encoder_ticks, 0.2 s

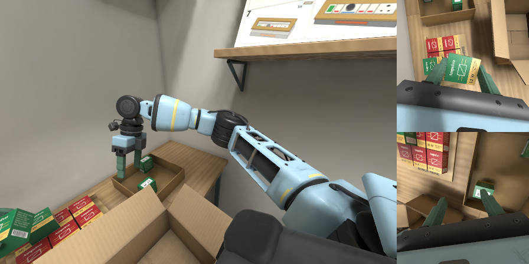R joints 123 34 -82 74 107 -94 11, 590 -179 159, -8 29 -95, 51 -81 -29, 71. L joints 130 34 -92 84 -56 71 -57, 565 76 193, -4 -57 -82, -97 21 -11, 62. Torso joints 386. Base. Camera 182 -69 471, 59 -68 -44, -75 -66 0
3451,2435,1116,2895,3264,984,2176,71,3531,2432,1004,3001,1410,2851,1399,62,386,0,0,2048

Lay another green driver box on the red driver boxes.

3453,2439,1082,2908,3219,974,2253,71,3536,2326,959,2884,1376,2856,1469,54,390,0,0,2048
